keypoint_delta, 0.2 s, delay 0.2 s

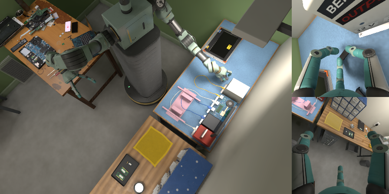R -488 927 372, 53 63 -57, -69 -8 -72, 142, tips 0 -82 147, 71 41 147, -71 41 147. L 530 1340 612, 69 72 -1, -37 35 -86, 25, tips 0 23 146, 11 -6 142, -21 -14 146. Base. Camera 1379, -10 94 32, 99 11 0

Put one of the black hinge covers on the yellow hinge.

R500500500 L500473500506495513495505488t500493497i500500499m507510496 B500500500
